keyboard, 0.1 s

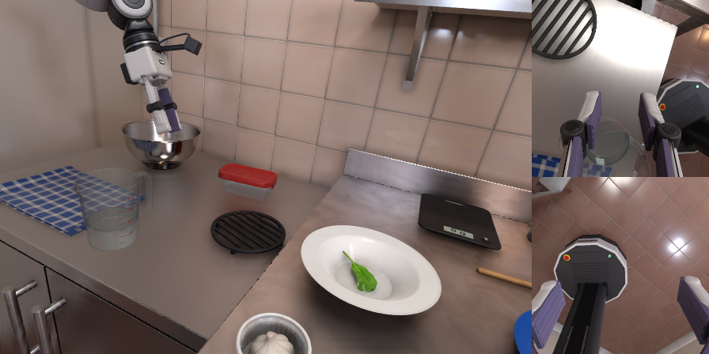R 86 136 -95, 0 100 0, 32 0 -95, 96. L -167 172 609, 38 89 -24, -18 -19 -97, 34. Camera 377, 4 39 92, 99 -11 0

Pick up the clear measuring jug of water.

L> a10 f10 w18 e2 l3 x1
